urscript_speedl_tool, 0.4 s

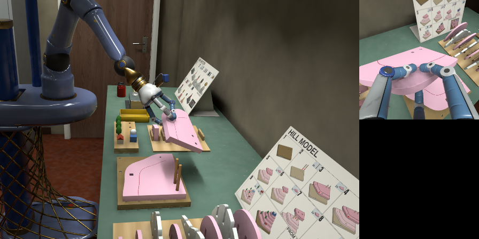R 5 399 1019, 72 62 -31, -60 33 -73, 17, tips 0 -14 144, 11 3 142, -20 11 147. Base. Camera 617, 3 36 93, 100 -9 0

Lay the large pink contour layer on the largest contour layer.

speedl(in_tool([0.098, 0.197, -0.024, 0.07, 0.53, 0.26]), a=5)
rq_move(252)
set_thumb([0.000, 0.000, 0.000])
set_index([0.000, 0.004, 0.001])
set_middle([0.000, -0.003, -0.002])
set_base([0.000, 0.000, 0.000])
